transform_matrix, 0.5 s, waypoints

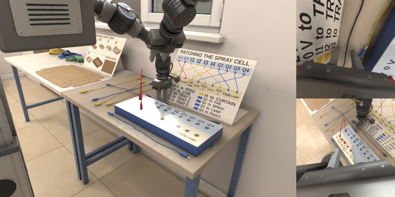R 413 -35 1047, 17 62 -76, 96 -27 0, 36. L 615 176 752, 0 0 -100, -99 -17 0, 34. Base. Camera -47 -611 1208, 54 74 -40, 81 -58 1
right matrix: 0.204 0.964 0.173 0.413 0.736 -0.267 0.622 -0.035 0.645 0.001 -0.764 1.047; gripper: 0.036
left matrix: 0.167 -0.986 0.000 0.615 -0.986 -0.167 0.000 0.176 0.000 0.000 -1.000 0.752; gripper: 0.034
base: 0.000 0.000 0.000

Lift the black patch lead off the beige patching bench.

right matrix: 0.205 0.964 0.171 0.414 0.736 -0.267 0.622 -0.034 0.645 -0.001 -0.764 1.047
left matrix: 0.168 -0.986 0.000 0.615 -0.986 -0.168 -0.001 0.176 0.001 0.000 -1.000 0.750; gripper: 0.019
